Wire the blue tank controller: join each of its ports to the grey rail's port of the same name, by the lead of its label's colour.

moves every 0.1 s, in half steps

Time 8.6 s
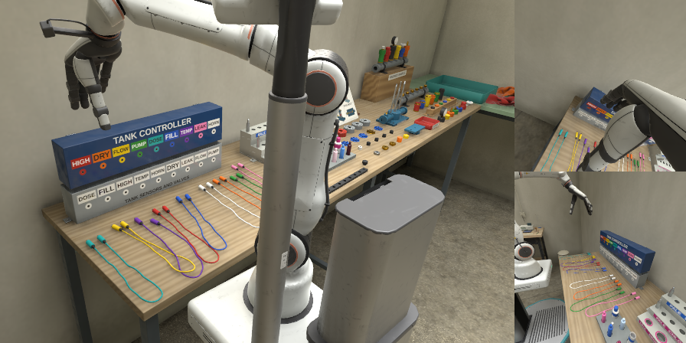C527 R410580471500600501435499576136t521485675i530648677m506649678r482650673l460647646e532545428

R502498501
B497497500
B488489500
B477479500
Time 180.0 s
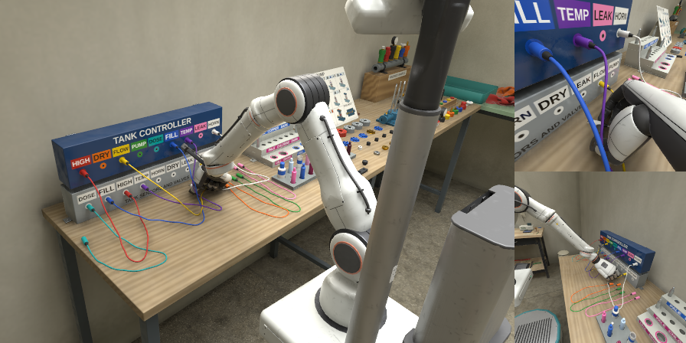C527 R456686568451585518534500594000t525551654i527580656m509561602r486557591l470556582e530565466

Rm500500495r500500496l501501496
Rm500500495r499500496l501501497
Rr499500496l501501497
Rm500500496r500501496l500501497
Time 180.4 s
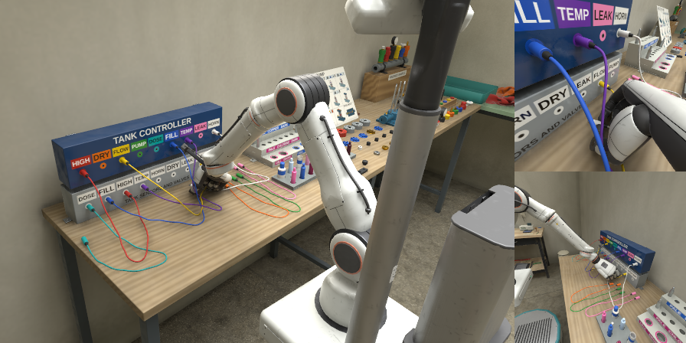C527 R456686568451586518534500594000t526552654i526579655m509561596r486557586l470557577e530565466

R503498499m500500496r500501496l500501497
R505492498
R507482498t500511495i502490495m500501496r500501496l500501497
R510470495t500507497i501494497l500501497
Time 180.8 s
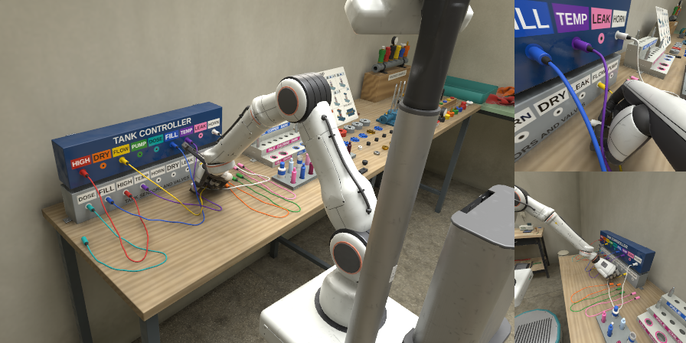C527 R457683568451585518535500594000t525552654i526579656m509562591r486558582l469559574e531564466

R517464494t500505498i501495498m500501497r499501497
R528464489498506499500m500502498r499502498
R539464483498510499500t500506498
R546464475500510500500i501494497r500502499
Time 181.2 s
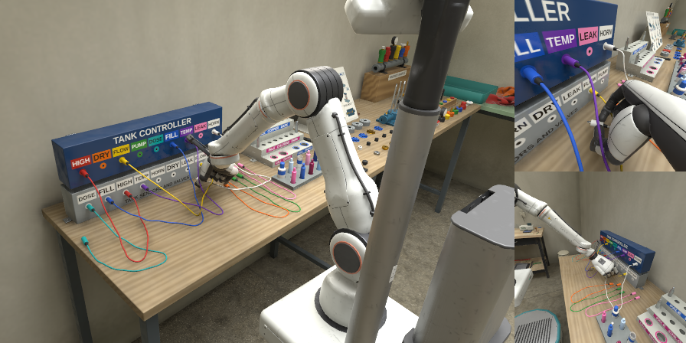C527 R463676565452586520539500592000t525551654i526580656m509564589r486560579l469559572e536559461

R552464468500512500500t500508497i501492497
R552456460500512500500t501510496i502491496
R542448450500512500500t501511495i502490495
R527440435499512497500t501513494i502488494
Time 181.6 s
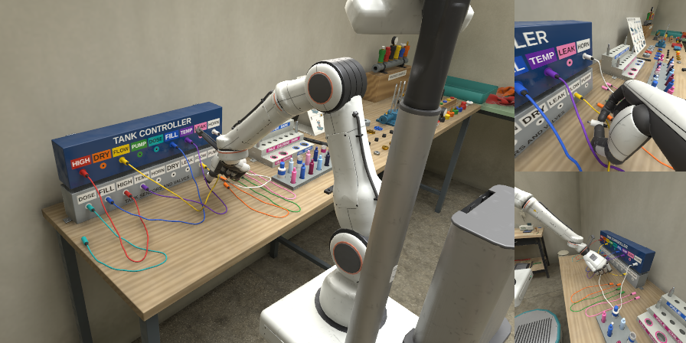C527 R473666556454585525548500588000t525552655i526580656m509564589r486561579l469559572e544552450

R503440424499510497500t501514493i502487493
R473452419498510499500
R447468420498512499500
R424480429498510499500
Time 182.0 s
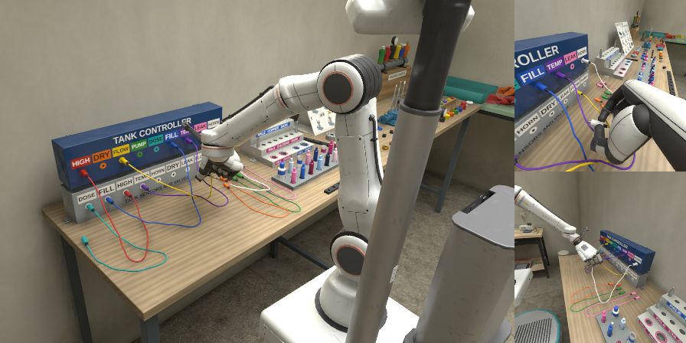C527 R466656539457585530555499583000t525552655i526580656m509564589r486561579l469559572e549548439

R411490441498510499500
R401502467498510499500
R400516494498510499500
R414540519498510499500
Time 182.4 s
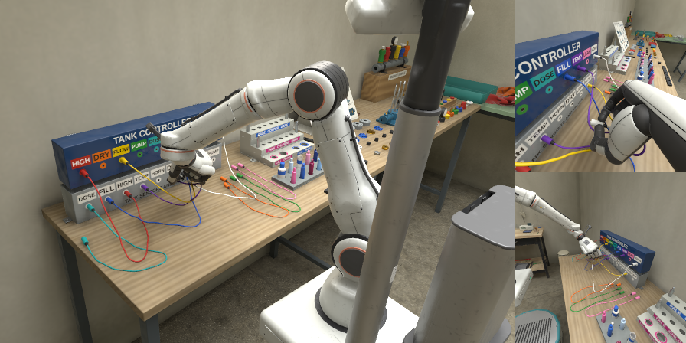C527 R445658535460586533562499578000t525552655i526580656m509564589r486561579l469559572e535553442

R435558531499510502500
R462566537499510502500
R484562541501510503500
R489544545501506503500
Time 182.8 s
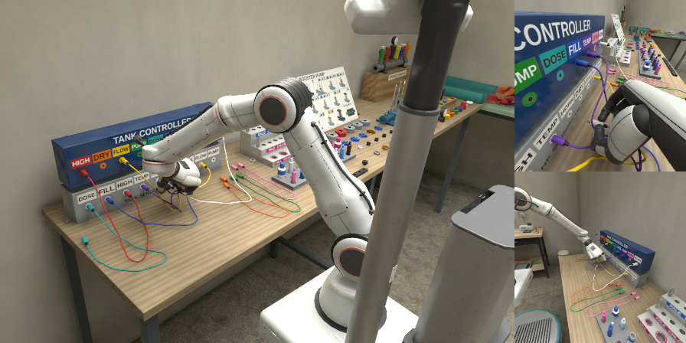C527 R438672543463586535569500573000t525552655i526580656m509564589r486561579l469559572e519564450

R486522544
R483508534
R483506523
R489500511t501512495i502489495
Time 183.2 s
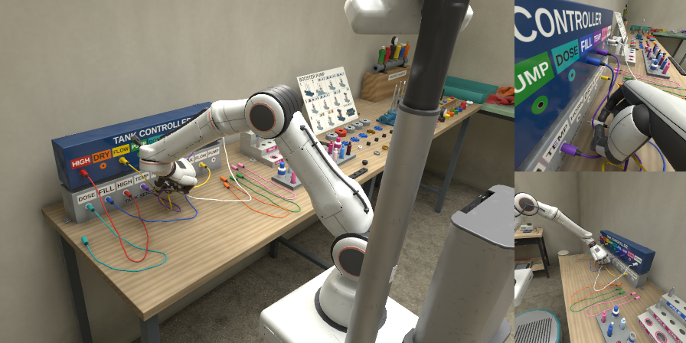C527 R433675550463586535568500573000t525552655i526580656m509564589r486561579l469559572e514569455

Rt500508497i501493497
Rt500506497i501494497
hold
R502498501
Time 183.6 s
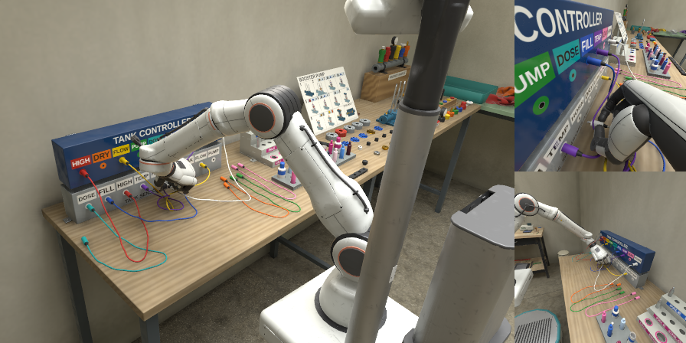C527 R433674550462586535568500573000t524552655i526580657m509564589r486561579l469559572e514570455

R501498503t501508497i502492497
R492500510500502500500t501512495i502489495m500500501r499500501l500500501
R484500520i502488494r499500500
R484500520500502500500t501512494
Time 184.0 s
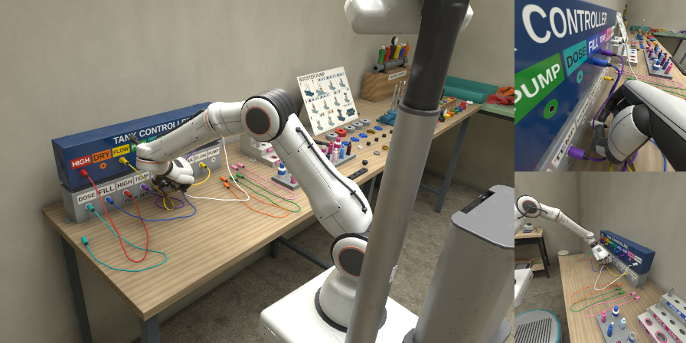C527 R431675553463586536569500572000t524552655i526579657m509564589r485561580l468559573e512572457

R486498514t502515493i503486493l501500500
R488494510t501512494i502488494m500500499r500501499l501500499
R486492510
R481492510t502514493i503486493
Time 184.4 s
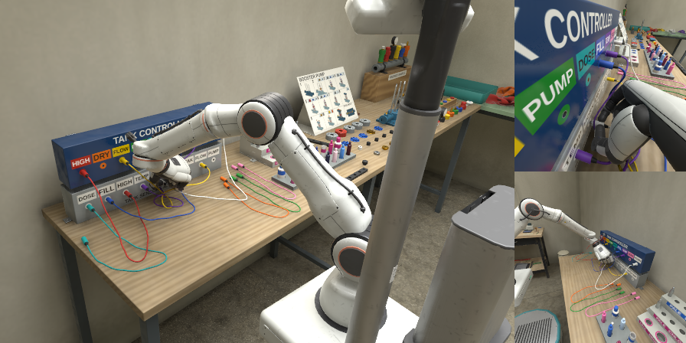C527 R428674555463586536570500572000t523553654i526580657m509564589r485561579l469559572e510574458

R481496512t503517492i503484491
R484496509t505519491i504481489
Rt506521489i504479487
R489494507t506523487i505477485
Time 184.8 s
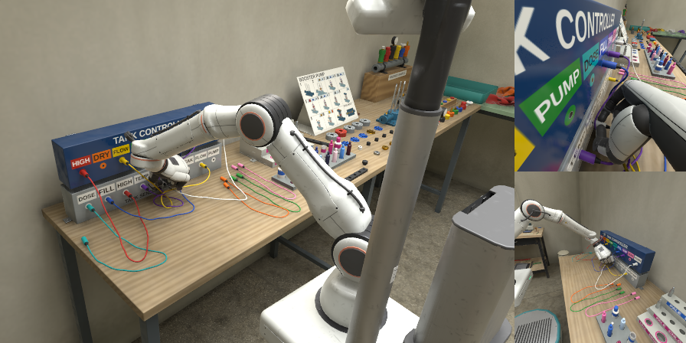C527 R427674556464586536570500571000t521554654i526580657m509564588r485561579l469559572e509576459

Rt507524487i506475485
Ri505475484
hold
hold
R494496500t506518490i504481488m500499504r500499502l501499502
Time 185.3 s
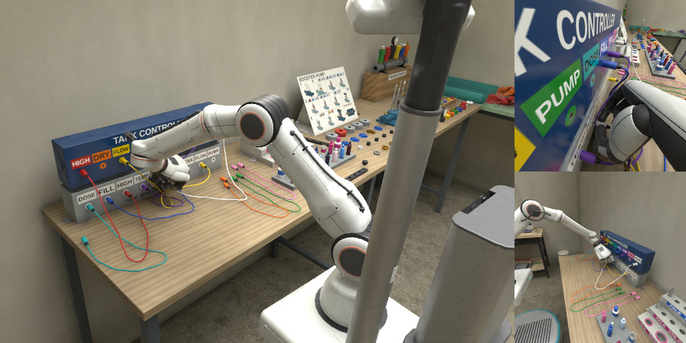C527 R427674556463586536570500571000t520554654i526580657m509564589r485561579l469559572e509576459

R500496496t505506497i502493495m500499508r500499505l501499505
Rt504497500i500503499m500497512r501495510l502496508
R499496497t503495500i499504499m500500509r500498507l501498506
R507500494t502494501i498504500m500500504
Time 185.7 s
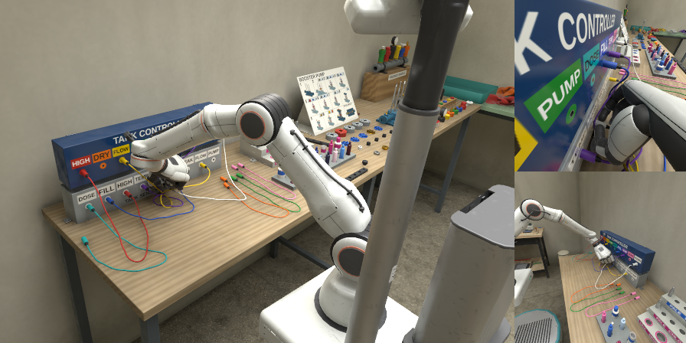C527 R427674555463586536569500572001t524551654i526584656m509562601r486557588l470556580e510575458

R518504487500498500500i499503500m500500503r500500503l500500502
R523506485t500496501m500500503r500500503l500500502
R521506484500498500500i500499500m500500503r500500503l500500502
R514504490t500498501i500499500m500500503r500500503l500500503
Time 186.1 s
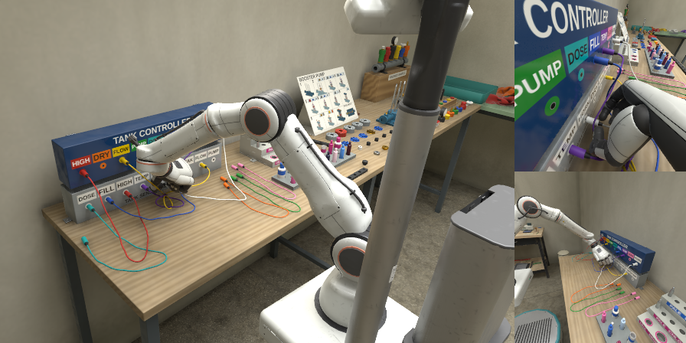C527 R431676552462586536568500573005t525547654i525585657m509562604r486557592l469556582e512572457

Rt500499501
Rt500500501l501500502
Ri500499500
Rt499502500i500498500
Rt500505500i501495500
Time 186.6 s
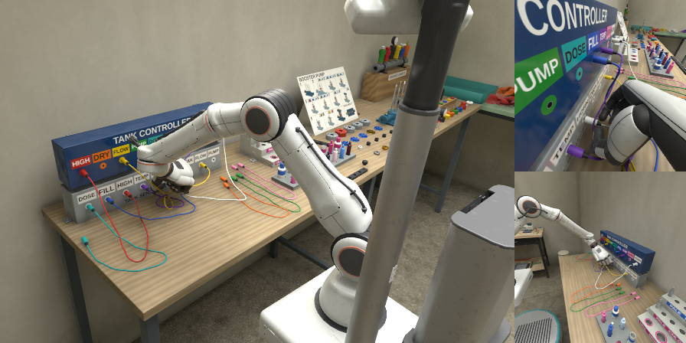C527 R431676552462586536568500573003t524549655i525584657m509561606r486557594l470556585e512572457

Rt500505500i501495500
Rt500504500i501495500
Rt499503500i500495500
Rt500503500i500499500
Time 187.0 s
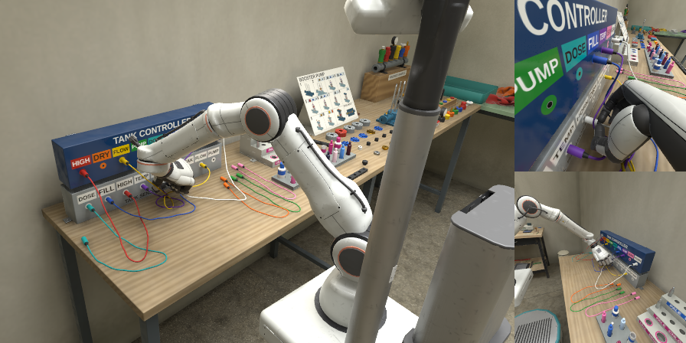C527 R431676552463586536568500573000t524553655i526579657m509562606r486557594l470556585e512572457

Rt500499499i500499499
Rt501508496i502491495m500500498r500500498l500500498
Rt502517491i503482490m500499495r500500496l500500496
Rt504524486i505476485r500500496l501500496
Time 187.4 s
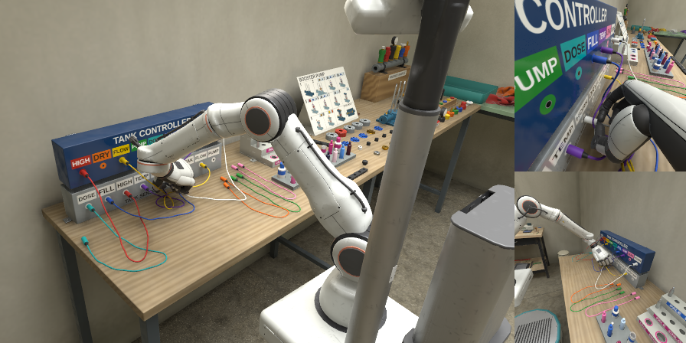C527 R432676552463586535569500573000t525556654i531578657m509561602r486557591l470556582e512572457

Rm500500495r500500496l501501496
Rt503522487m500500495r500500496l501501496
Rm500500495r500500496
Rm500500496r500501496l500501497
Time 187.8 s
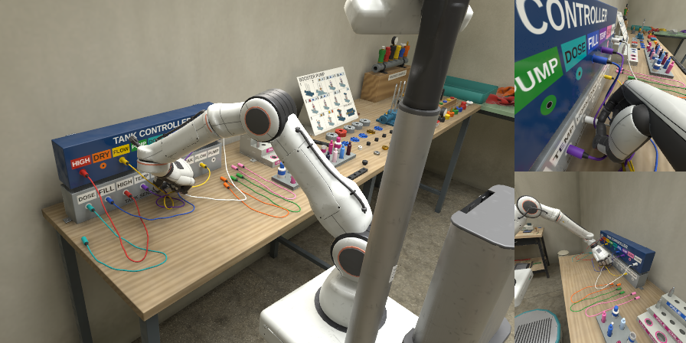C527 R431676552463586535569500573000t523557653i526577656m509561596r486557586l470557577e512572457

Rm500500496r500501496l500501497
R497494501m500500496r499501496l500501497
R492492503
R490492505m500501497r499502498l500501498
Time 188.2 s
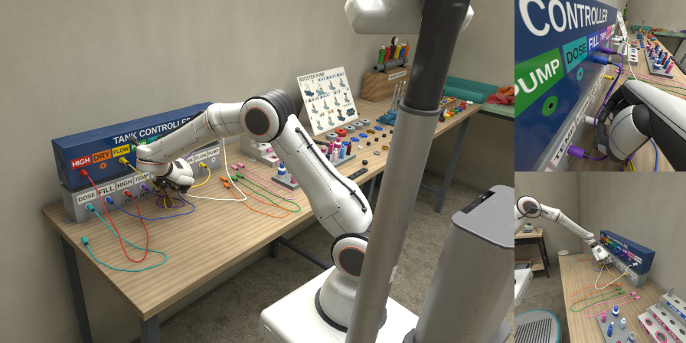C527 R431676553463586535569500572000t522557653i526577656m509561592r486558581l469558574e512572457

R485492505
R484494509m500502498r500502498
R484494509
R484494509
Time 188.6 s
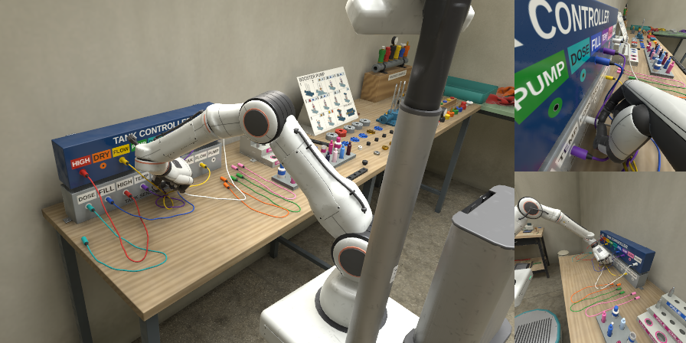C527 R430676553463586536569500572000t521557653i526577656m509563589r486560580l469559573e511573457

hold
hold
R493494502t506520489i505478486m500501499r499501499l500500499
R499494497t506516492i504481489r499502498l500501499
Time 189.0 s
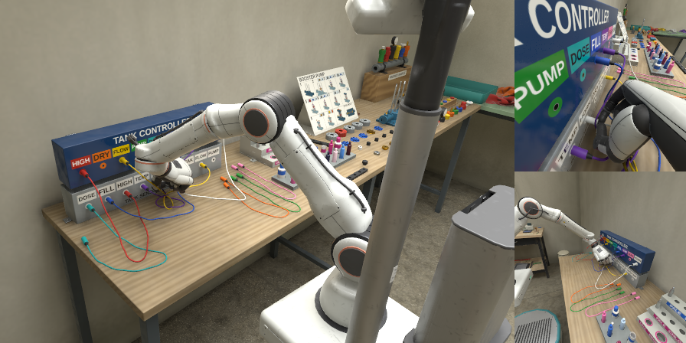C527 R430676553463586536569500572000t522557653i526577657m509564589r485561579l469559572e511573457

R500494496t505512494i503485492m500501498l500501499
R502494494t504508497i502489495l500501499
Rt503505498i501492496
Rt502504498i501493497m500500501l501499500
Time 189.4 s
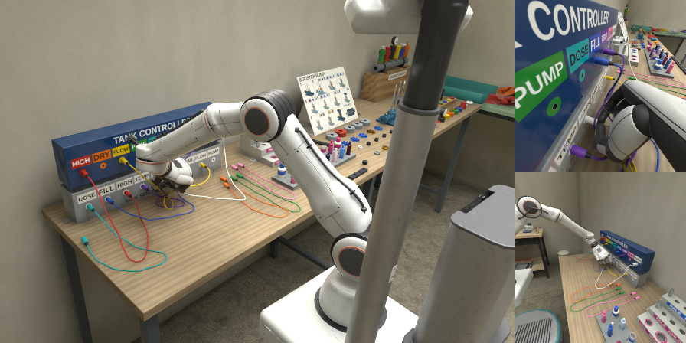C527 R430675553462586536569500573000t523555654i526578657m509565587r485562578l468561571e512572457

Rt502504498i501494497r500500501l501499501
Rt502503498m500499502
Rt502503499i501495498m500499503r500499502l501499502
Rt501501499i500498498m500498505r500498503l501498503
Rt501496500i500504499m499498509r500498505l501498504
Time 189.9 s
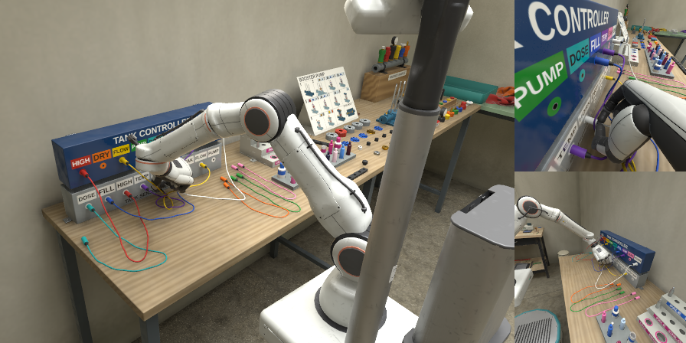C527 R430675553462586536568500573000t524554655i526578658m509563591r486560581l469559573e512572457

Rt501493500i499507499m500496510r500498511l501497510
Ri499507499m500500510r500498510
Rt500494501m500501507
Rt500496500i500501500r500500503l501500502
